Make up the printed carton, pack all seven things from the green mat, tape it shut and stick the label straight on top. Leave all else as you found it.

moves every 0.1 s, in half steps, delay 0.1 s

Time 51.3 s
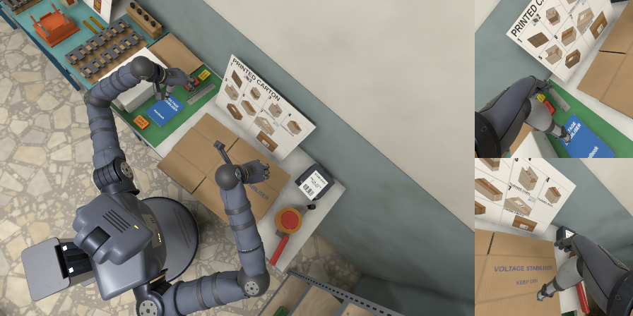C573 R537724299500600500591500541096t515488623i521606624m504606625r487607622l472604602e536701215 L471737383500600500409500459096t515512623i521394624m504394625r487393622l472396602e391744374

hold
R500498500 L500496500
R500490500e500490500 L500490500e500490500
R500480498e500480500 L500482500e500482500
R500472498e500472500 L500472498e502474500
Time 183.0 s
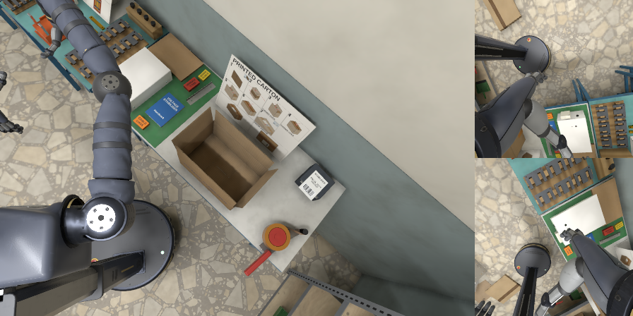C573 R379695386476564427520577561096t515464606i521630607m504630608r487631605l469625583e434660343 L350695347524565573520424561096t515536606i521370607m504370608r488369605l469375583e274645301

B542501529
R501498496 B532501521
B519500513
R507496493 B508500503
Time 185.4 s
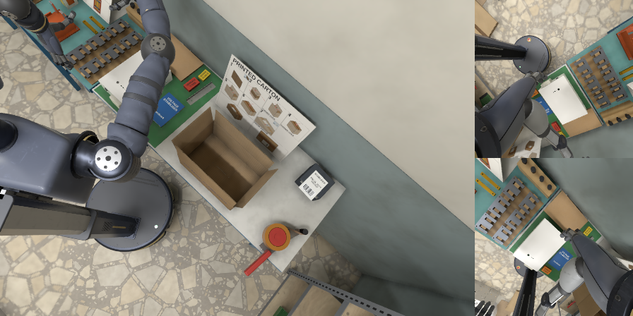C573 R427695431453564440540577550096t515464606i521630607m504630608r487631605l469625583e463660371 L386695404547565560540424551096t515536606i521370607m504370608r488369605l469375583e298645387

R497498496
hold
R502504502 L502504502
R506516501 L504516501
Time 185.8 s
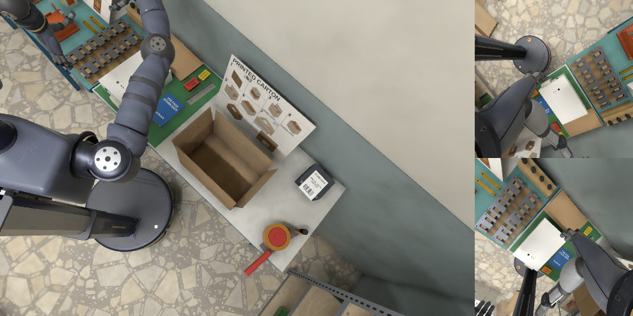C573 R427695430453565440540576551096t515464606i521630607m504630608r487631605l469625583e463660371 L385695404547564560540423551096t515536606i521370607m504370608r488369605l469375583e298645387

R510534499500502500500 L508534503500502500500
R518562497500504500500 L513562504500504500500
R526586496500506500500 L519584505500506500500
R530598498500506500500 L523598507500508500500
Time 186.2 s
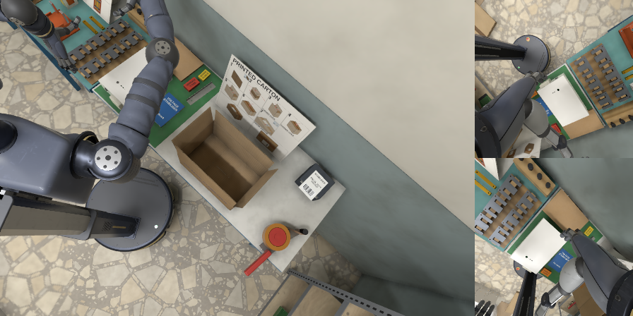C573 R429703430452565441541576550096t515464606i521630607m504630608r487631605l469625583e467665370 L387703405548564560541423550096t515536606i521370607m504370608r488369605l469375583e300649389

R530600498500506500500 L523600509500508500500e525546519
R528598496500506500500 L521598507500506500500e525544517
R525590494500506500500 L517588506500506500500
R518566495500504500500 L512564502
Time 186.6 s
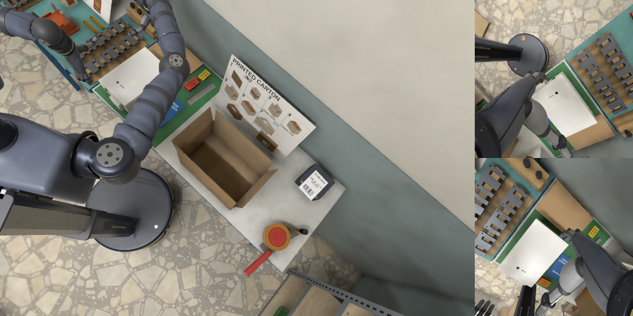C573 R435724430449564443543577548096t515464606i521630607m504630608r487631605l469625583e473677368 L392725406551564557543424548096t515536606i521370607m504370608r488369605l469375583e305660393

R512538498 L508538501
R504516499 L502516500
Re502494500
hold
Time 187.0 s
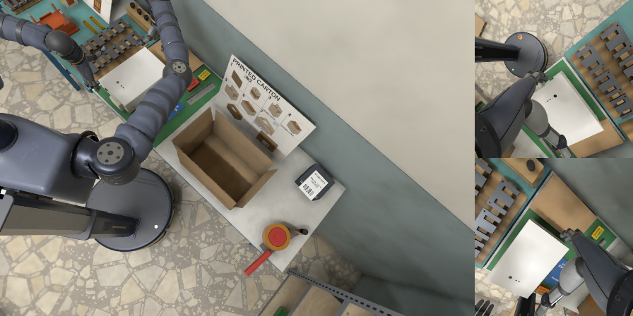C573 R438735429448564444544577547096t515464606i521630607m504630608r487631605l469625583e475682367 L394735407552564556544424547096t515536606i521370607m504370608r488369605l469375583e308665394

R500498500 L500500500
R502500500500502500500 L500500500500502500500i503504505m500504506r497504505l495505506
Ll497506507
R500500500 Li502504504m500504505r498504505l499504505
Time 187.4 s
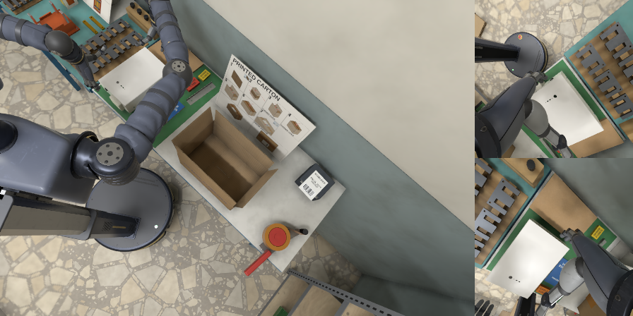C573 R438735429448564444544577547096t515464606i521630607m504630608r487631605l469625583e475681366 L394735407552564556545424547096t515536606i523372609m504371612r486371607l466378587e308665394

Li500503503m500504505r500504505l499504504
Li500502502m500504505l497510509
Li500501501r500500501l495511509
Li500499500m500499502r500497499l496511508
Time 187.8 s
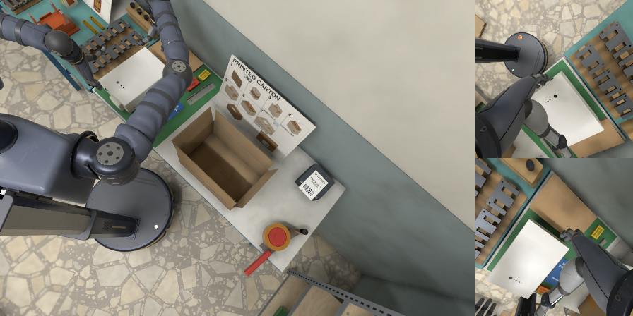C573 R438735429448564444544577547096t515464606i521630607m504630608r487631605l469625583e475681367 L394734407552564556544424547096t515536606i524375613m504376617r485375612l465384593e308665394

Lm500497500r500496498l496512507
R500498500 Li500498499m500496500r500497499l497512506
Li500497498m500496499r500497499l498512505
Lm500496499l501512504
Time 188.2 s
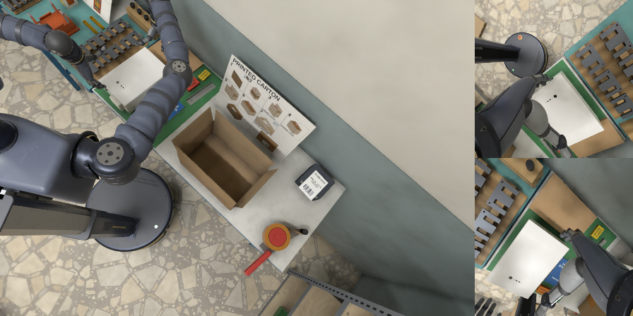C573 R438735429448564444544577547096t515464606i521630607m504630608r487631605l469625583e475681367 L394734407552564556544424547096t515536606i524374613m504374619r485371611l459400604e308665394

Lm500496499r500498499l502511504
Li500498499m500496499l504511503
Lm500496499l504511502
Lm500496498l505511502
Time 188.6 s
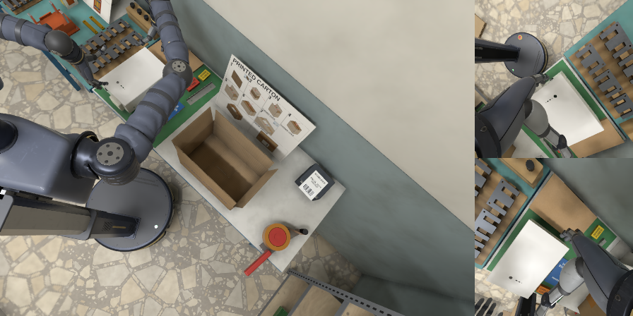C573 R438734429448564444544577547096t515464606i521630607m504630608r487631605l469625583e475681367 L394734407552564556544424547096t515536606i524371611m504368617r485369610l461414609e308665394

Ll505511501
Ll505511500
Lm500499500l505511499
Ll505511499
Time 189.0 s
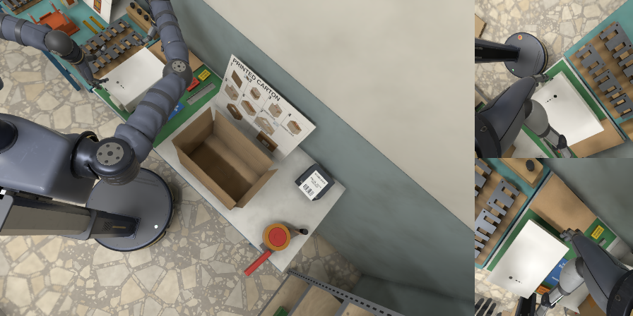C573 R438734429448564444544577547096t515464606i521630607m504630608r487631605l469625583e475681367 L394734407552564556544424547096t515536606i524370610m504364616r485369610l468431610e308665394

Ll504510498
Ri501499502m500499502r499499502 Ll504510497
Ri503496505m500496506r497496505 Ll504510497
Ll504510496
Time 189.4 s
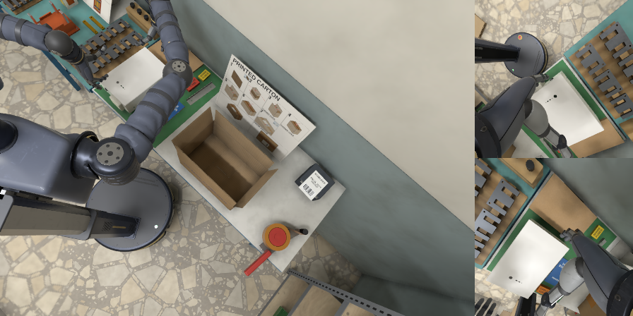C573 R438734429448564444544577547096t515464606i522629608m504630609r487630606l469625583e475681367 L394734407552564556544424547096t515536606i524370610m504363616r485369610l473444607e308665394

Ri501496504m500496505r499496505 Ll504509495
Ri500497503m500496505r500496504 Ll504509495
Rm500496505r500498503 Ll504509494
Ri500500501m500498504r500501501 Ll504508494
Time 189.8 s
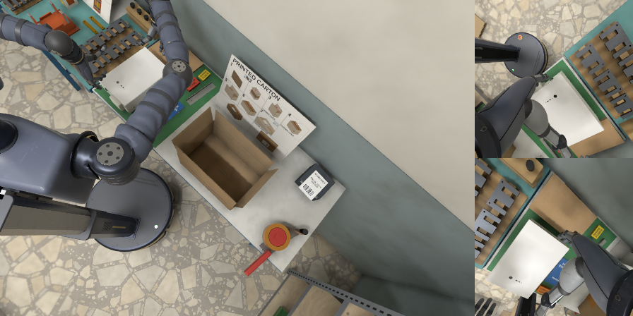C573 R438734429448564444544577547096t515464606i524625613m504625616r485626611l469625583e475681367 L394734407552564556544424547096t515536606i524370610m504363616r485369610l478455602e308665394

Ri500502500m500501502r500503499 Ll503507494
Ri500503499m500504500r500504498 Ll502505495
Ri500505497m500505499r500504498 Ll501503496
Rm500505499 Ll501502497
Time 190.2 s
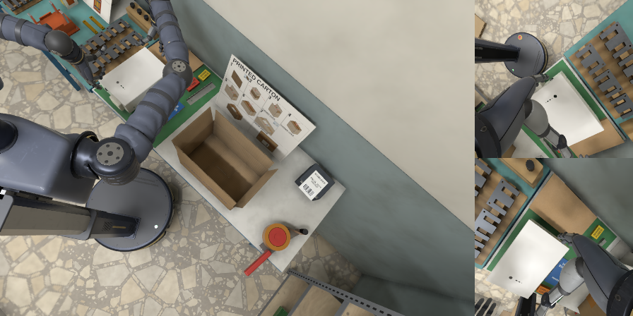C573 R438734429448564444544577547096t515464606i524627613m504626619r485629611l469625583e475681367 L394734407552564556544424547096t515536606i524370610m504363616r485369610l482465594e308665394

Rm500505498r500502499 Ll500501497
Rm500505499 Ll500501497
Rm500505499 Ll500501497
Rm500504499 Ll501501497
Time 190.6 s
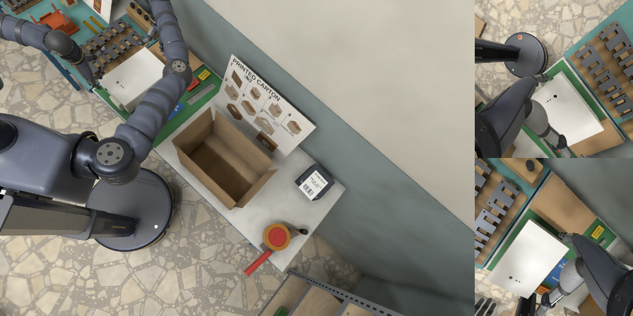C573 R438734429448564444544577547096t515464606i524630610m504635617r485631610l469625583e475681367 L394734407552564556544424547096t515536606i524370610m504363616r485369610l483467589e308665394

Rm500502499 Ll501501497
R498500500m500501499 Ll500501497
Ll500500497
Ll500500497
Ll500500497
Ll500500497
R500502498 L500502500l500500497
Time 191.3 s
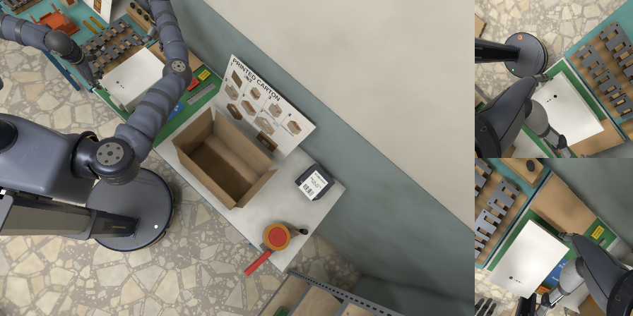C573 R438734429448564444544577547096t515464606i524630610m504637616r485631610l469625583e475681367 L394734407552564556544424547096t515536606i524370610m504363616r485369610l483468583e308665394

R500512498 L500512502l500500497
R498524498 L500524502l500500496
R497538496 L503538504
R495550495 L505548505l500500496
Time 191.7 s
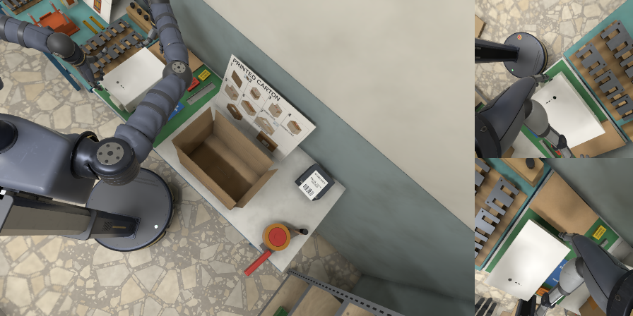C573 R437739429448564444544577547096t515464606i524630610m504637616r485631610l469625583e475684366 L395740407552564556544424547096t515536606i524370610m504363616r485369610l483468578e309668395

R495554495 L505554503l500500497
R495550495 L505550503l500500497e510524503
R493540495 L507540505l500499497e510520503
R491530491 L509530507e510516503
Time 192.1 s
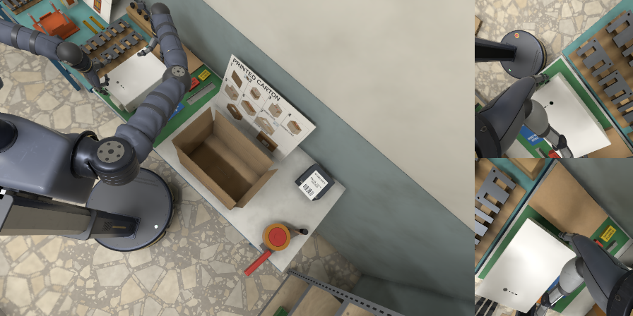C573 R436750428448564444544577547096t515464606i524630610m504637616r485631610l469625583e473689366 L396750409552564556544424547096t515536606i524370610m504363616r485369610l483468574e311674395

R490516489 L511516509e510510503
R488506488 L514504512e512504502
R486502486 L516500512e517496504
R482500484i501502498m500498501 L518498514i501502502m500503502r499501501e517498504
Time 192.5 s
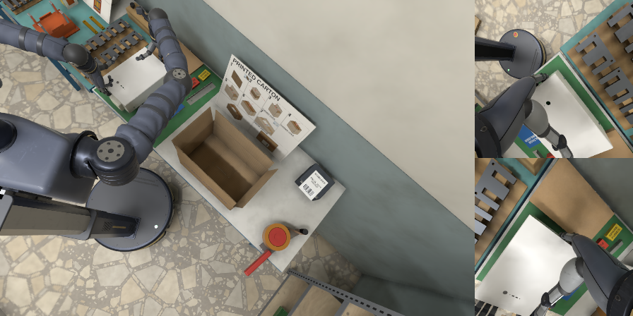C573 R434752426448565445545576547096t515464606i524633608m504640614r485633608l469625583e475690365 L398753410552565555545424547096t515536606i524367608m505360614r485367608l483467573e314675396

R479500483i502502498m500494504r500497503 L521498517i500505504m499507504r499504502
R475502481i502502498m500489507r499493506 L523498521i500510507m498510506r498507505
R473502478m500487508r499488508 L525498523i499511508m497513508r497510507
R468502476m499487509r499488509 L530496526i499511509r497512509
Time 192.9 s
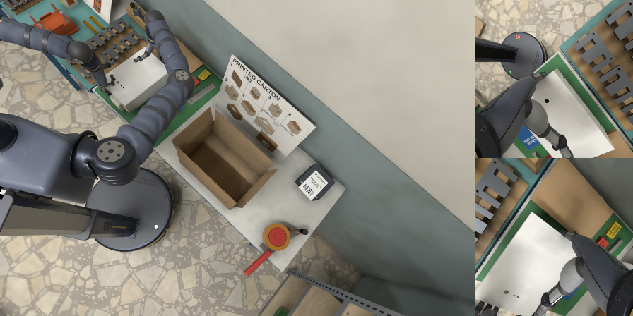C573 R433752424449567446547574548096t515464606i524638604m504643610r484638605l469625583e477691364 L400753412550568553548427549096t515536606i525364605m505358611r485364606l483467573e317675396

R462502473m500487509 L534494529m496513508r496512509
R458500472 L539494531m495513509r495513509
R456500472 L538492529m495513509
R454500474 L538492529
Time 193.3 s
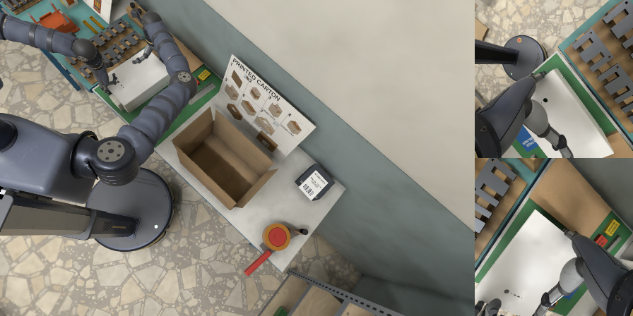C573 R432753422450569448550572548096t515464606i522643598m502647607r482641602l469625583e479691363 L401754413548571551551430550096t515536606i526361603m505356610r485362604l483467573e320675397

hold
hold
hold
hold
R451494479 L532486524
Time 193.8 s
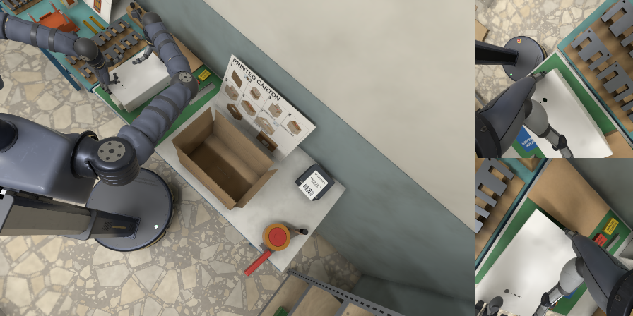C573 R433753422450569448551572548096t515464606i521644596m501648606r481642601l469625583e479691362 L402754414548571551551430549096t515536606i526361602m505356609r485361603l483467573e321675397

R451486479 L532478524
R451472479 L532462524
R451454479 L533442522
R450436477e499476506 L535422517
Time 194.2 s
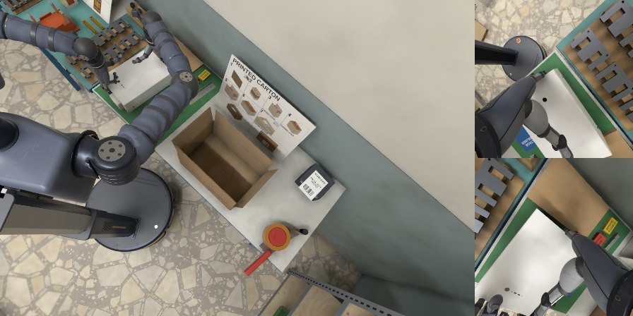C573 R433750423449569448550573547096t515464606i521644596m501649605r481642601l469625583e480689363 L401752415549570552551429549096t515536606i526361602m505355609r485361603l483467573e319674397

R452426472 L534412515
R454420472 L534404515
R454416474496494513500 L535400517508496483500m495515510e502454498
R454412476 L535398521
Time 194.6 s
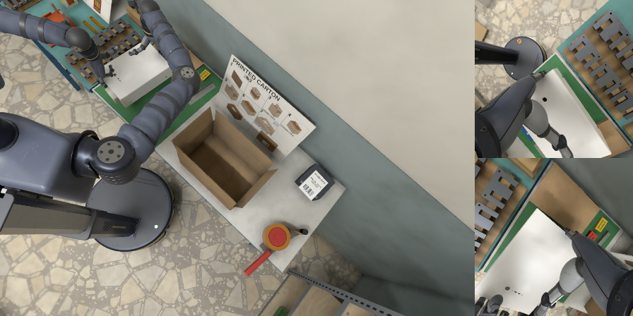C573 R433736422449569448551573547096t515464606i520645596m501649605r481642600l469625583e482681363 L401737414550570552551428548096t515536606i526360602m505355608r485360602l483467573e317665396

R454410476494494515500 L533396522506498485500
R454408476494496515500 L535394519506498485500r495516512
R454406474496496513500 L535394517508498485500
R456406474496498513500e495462507 L535394517508500483500
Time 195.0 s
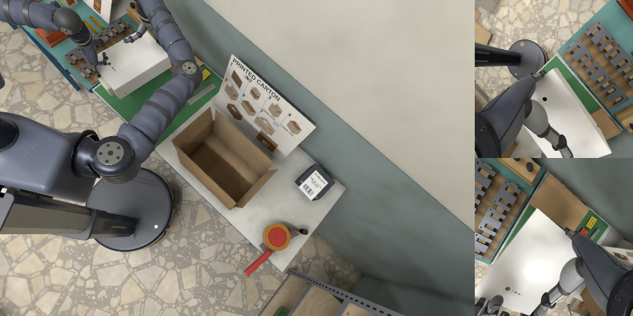C573 R433720422447568450552573545096t515464606i520645595m501649605r481643600l469625583e483676363 L402722415551570550552429547096t515536606i526359601m505354608r485360602l483467573e316659395

R456408474496498513500e492462503 L535396519508502483500
R456406474496500513500e492466501 L535396519508504483500
R456406474496502515500e492458501 L535396519506506485500
R458408474496506515500e495446497 L537398521506506485500
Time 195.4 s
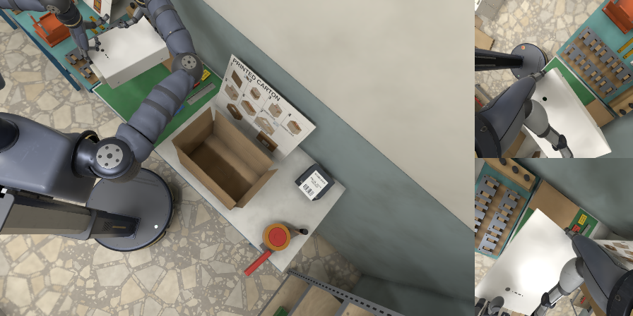C573 R433700422444569454555573541096t515464606i520645595m501649605r481643600l469626582e483664362 L402701417555570546556428542096t515536606i526359600m505353607r485359601l483467573e315649393

R460412473498508512500e497444494 L539406519506510483500
R460426471498510512500e499452492 L541420516506512483500
R458440472498512514500e503468492 L541432518506514483500
R458456474498514514500 L543450518504518483500
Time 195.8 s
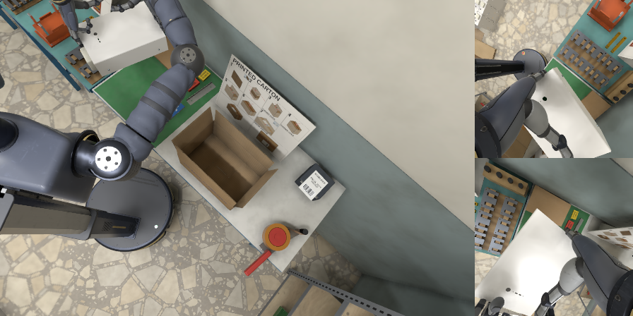C573 R435685421438569462560573533096t515464606i520645595m501649605r481643599l469626582e485653359 L404686420560570538561428535096t515536606i526359600m505353607r486359601l483467573e316644392

R458466476500516514500 L545462518504520483500
R458478476500516514500 L547474516502520484500
R458482478500514514500 L546480510502518484500
R455484480500508514500 L545482502502510484500
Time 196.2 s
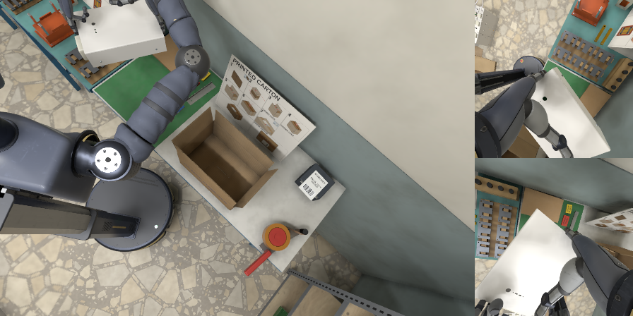C573 R436682419432568474565573521096t515464606i520645595m501649605r481643600l469626582e489652356 L405682424567570526566429523096t515536606i526359600m505353607r486359601l483467573e318645392

R453484482502500514500 L542482498502504484500
L539482492502500484500
hold
R450486489502492512500
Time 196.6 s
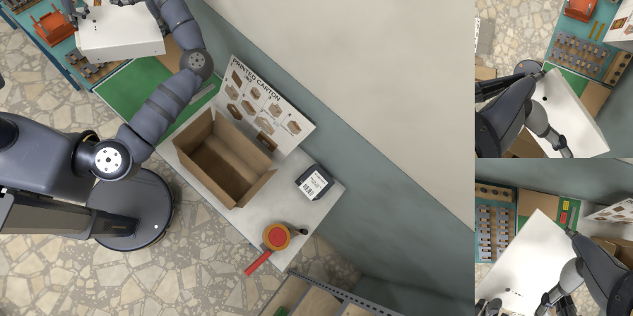C573 R437681418430568478566573517096t515464606i520645595m501649605r481643600l469626582e490652355 L406682426568570522567428519096t515536606i526359600m505353607r485359601l483467573e319645393

hold
hold
B500500495
B500500487
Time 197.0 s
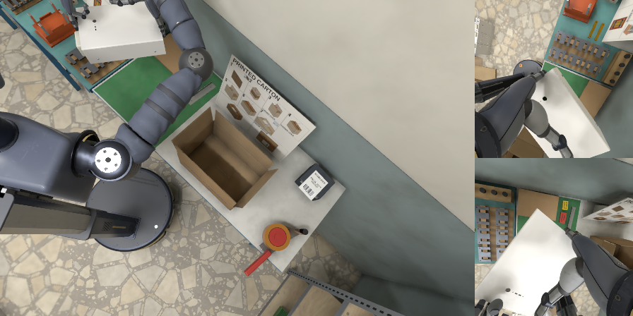C573 R437681418430568478566573516096t515464606i520645595m501649605r481643600l469626582e490652355 L406682426568570522567428519096t515536606i527359600m505353607r486359601l483467573e319645393

B500500477
R456486486 B500500468
R458486488 L544484486 B500500460
R458486490504492514500 L544484484 B500500452
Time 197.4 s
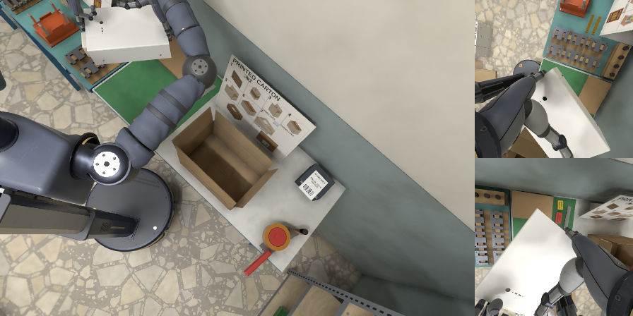C573 R446681414429568484567573511096t515464606i520645595m501649605r481643600l469626582e496652345 L417682424570569517568428514096t515536606i527359600m505353607r486359601l483467573e329645398

R454486490 B500500445
B500500439
R451486495 L538482481498496484500 B500500434
B500500429
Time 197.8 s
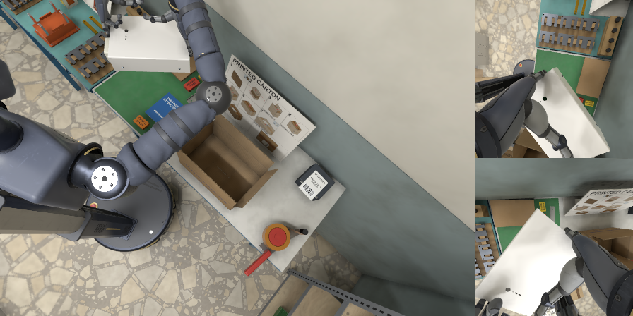C573 R465681403427568495568573501096t515464606i520645595m501649605r481643600l469626582e503652329 L437682417572570506569428503096t515536606i527359600m505353607r486359601l483467573e345645404

B500500425
B500500422
B500500420
R450486507 B500500419
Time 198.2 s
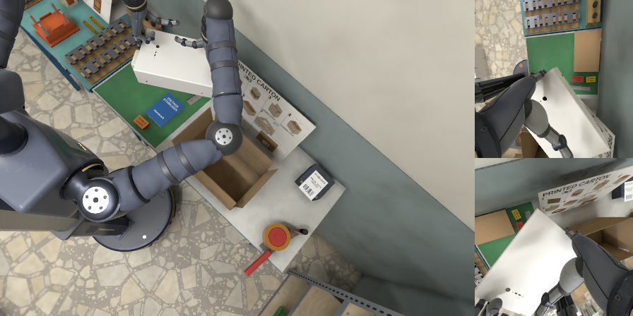C573 R493681377428568514566573484096t515464606i520645595m501649605r481643600l469626582e510652292 L469682398571570487568428485096t515536606i527359600m505353607r486359601l483467573e380645410

L526482468 B500500420
B500500422
B500500424
B500500427
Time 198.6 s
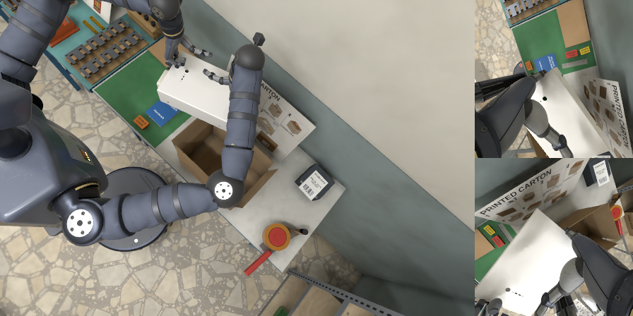C573 R511681347434568531560573468096t515464606i520645595m501649605r481643600l469626582e508652261 L494682373565570470562428469096t515536606i526359600m505353607r486359601l483467573e410645407

R455486527 B500500432
B500500438
B500500444
R458486534 B500500451
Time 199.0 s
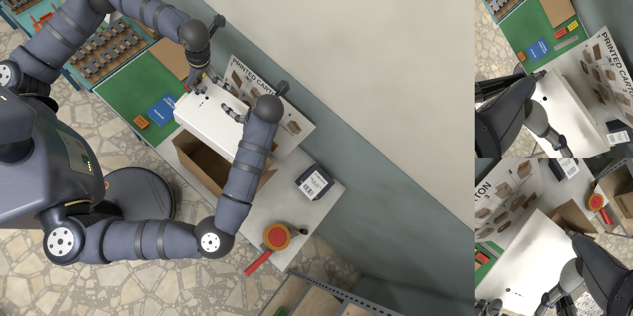C573 R520681323440568542554573458096t515464606i520645595m501649605r481643600l469626582e503652242 L508682351559570459556428458096t515536606i526359600m505353607r486359601l483467573e428645401

B500500459
R461486538 L509484466 B500500467
B500500475
R463486542 B500500485
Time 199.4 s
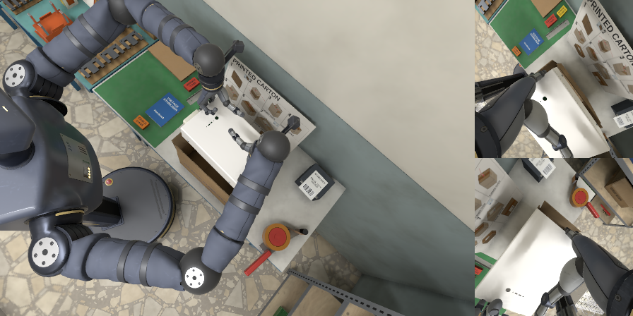C573 R524681303447568550547573451096t515464606i520645595m501649605r481643600l469626582e495652225 L515682333553569451549428451096t515536606i526359600m505353607r485359601l483467573e444646393

R464486544 L505484467 B500500494
hold
hold
hold
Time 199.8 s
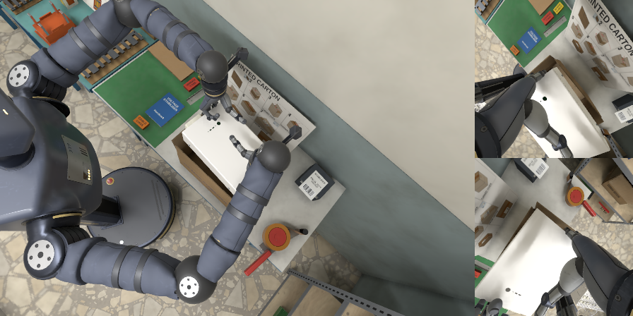C573 R524681301448568551546573450096t515464606i520645595m501649605r481643600l469626582e494652224 L516682331552569450548428450096t515536606i527359600m505353607r486359601l483467573e445646393

L508482458487494492500
hold
hold
hold
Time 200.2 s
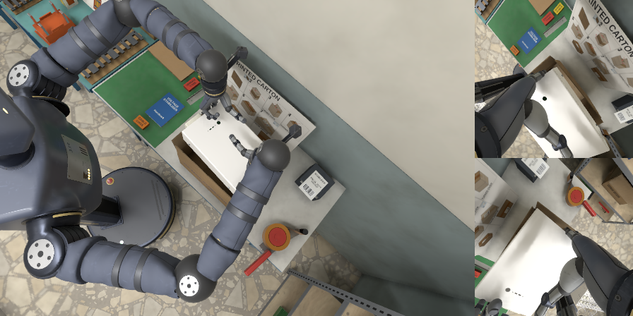C573 R524681301448568551546573450096t515464606i520645595m501649605r481643600l469626582e494652224 L516682331552569450548428450096t515536606i527359600m505353607r486359601l483467573e445645393

hold
R467488539513490504500 L507486463
R467492539513488504500 L505490463487492492500
R465500541513486504500 L503498463487490492500
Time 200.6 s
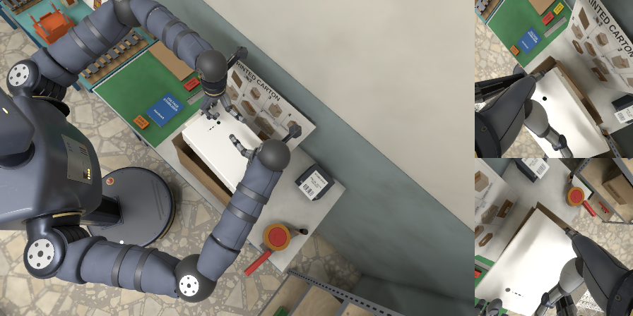C573 R524682301447568551546573450096t515464606i520645595m501649605r481643600l469626582e494652224 L516682332552569451548428450096t515536606i527359600m505353607r485359601l483467573e445646393

R466506543513486504500 L501502465485490492500
R466512545513486504500 L501508467485490492500
R464516544513486504500 L501514467487488492500
R463526542513486504500 L503522467
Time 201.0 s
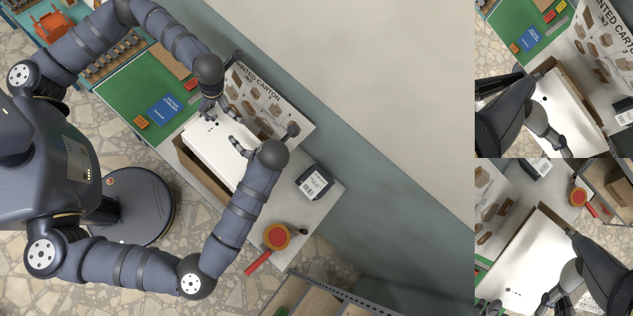C573 R524686302446568549548573452096t515464606i520645595m501649605r481643600l469626582e495655225 L514687332555569452550428453096t515536606i527359600m505353607r485359601l483467573e444648395

R465534539 L505528465487492492500
R467542537513490506500 L509538462
R467548537 L511546464
R467554537513490504500 L511550464487494492500
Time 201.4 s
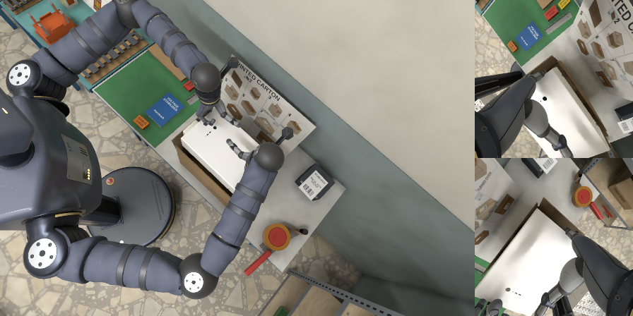C573 R524695303444568548549573453096t515464606i520645595m501649605r481643600l469626582e496659224 L514696333556569454551428453096t515536606i527359600m505353607r485359601l483467573e444652397

R465554537 L511548464
R465552537 L511546464
R465550537e503526506 L511544464
R465548537e503524510 L511542464
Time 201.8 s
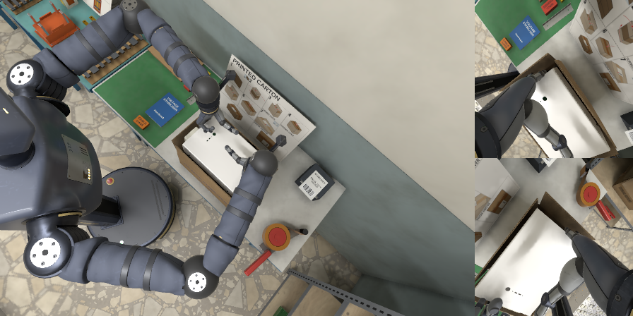C573 R524710303444568547550573453096t515464606i520645595m501649605r481643600l469626582e496667222 L514710333556569454551428454096t515536606i527359600m505353607r485359601l483467573e445659398

R465544537 L511540464
R467544537 L511538464
R469542537 L513534464
R467542537 L513536464
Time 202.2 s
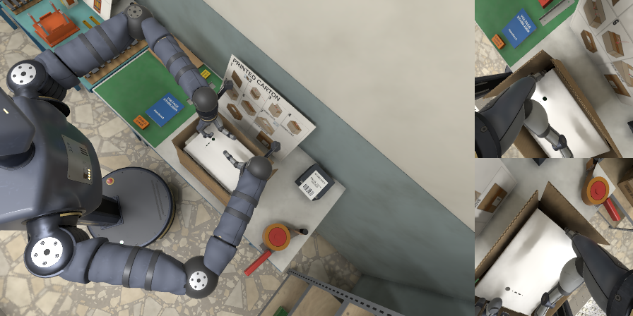C573 R523724303444568547550573454096t515464606i520645595m501649605r481643600l469626582e496673221 L513725333556569454551428454096t515536606i526359600m505353607r485359601l483467573e445667399

R467540535 L513534464
R467540537 L515532464
R467538537511494505500 L515530464e514518484
R467534539 L515528464489494495500e515516480
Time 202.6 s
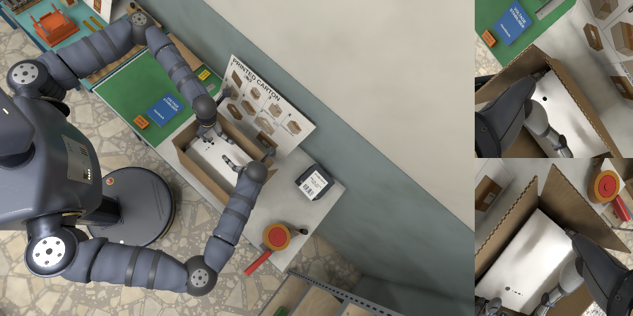C573 R523736303444568547550573454096t515464606i520645595m501649605r481643600l469626582e496679222 L513737333556569454551428454096t515536606i526359600m505353607r485359601l483467573e446672398

R465530541510492503500 L515524464
R465526541508492501500 L515520462491496495500
R465524541506492499500 L515516462492496497500
R465520541508492499500 L517512461492496499500
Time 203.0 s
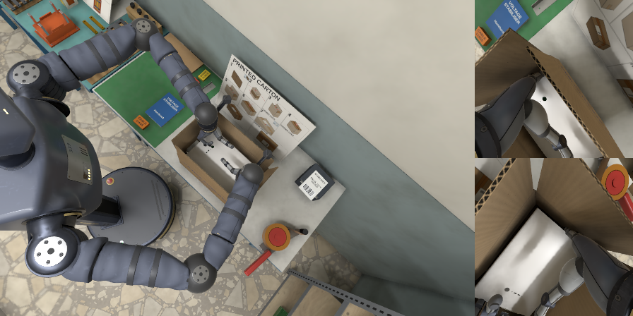C573 R523744303445570546551572452096t515464606i520645595m501649605r481643600l469626583e495682223 L513745333555571455553429453096t515536606i527359600m505354608r485359601l483467573e448675396

R465516539508492499500 L517508461494496499500
R465516539506494497500e503504522 L517508461494496499500
R467514541506494497500 L517506461494494499500
R467508541506492499500 L515502462m495514510
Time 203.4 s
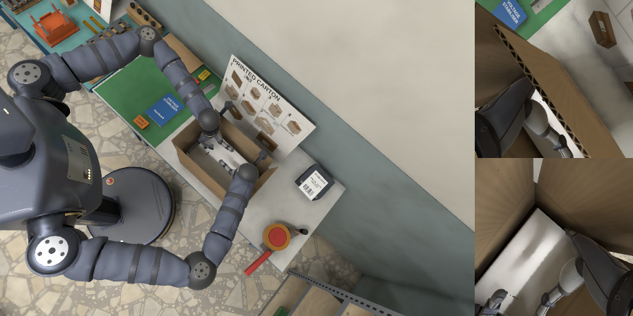C573 R522752303449574543554567450096t515464606i521645595m501648607r481641601l469625583e495684224 L514753333551575458556434450096t515536606i527359601m505355609r485360602l483467573e450678392

R467506539506492501500 L515500462492496497500m495513509
L515500462
hold
Lm495512508
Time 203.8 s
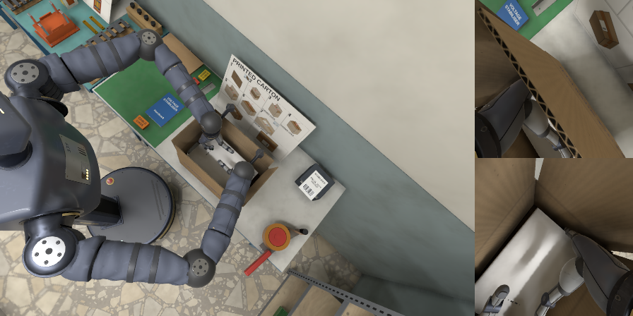C573 R522753303451577541557564448096t515464606i521645595m501646608r481641602l469625583e496684225 L514754332549577460557437448096t515536606i528360602m504357610r485362603l483467573e451678390

hold
R471500538513492506500 L515496466487494492500m495512508
R474502534511492505500 L512498468489494493500
R478504529508492503500 L508500473492494497500m495512508
